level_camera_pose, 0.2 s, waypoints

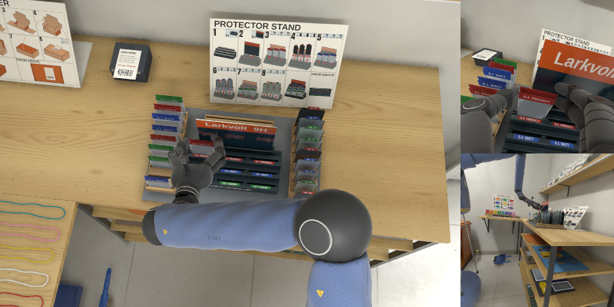R -88 1152 473, 12 42 90, 98 -16 -6, 67, tips 0 -45 177, 15 43 178, -15 45 178. Base. Camera 2200, 0 93 36, 100 0 0
R478788368512542590598484494067t500500500i500500500m500500500 B500500500

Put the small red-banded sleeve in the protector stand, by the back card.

R478792368512542590598483494063t500501500m500496500
